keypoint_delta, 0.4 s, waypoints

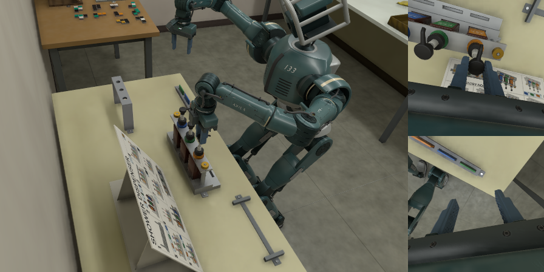R -31 765 1348, 0 100 0, -91 0 42, 63. L 61 776 799, -1 100 -1, 40 -1 -91, 25. Base. Camera 995, 6 69 72, 100 -9 0

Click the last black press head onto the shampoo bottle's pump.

R500500500 L500506501488501523508500478 B500500500
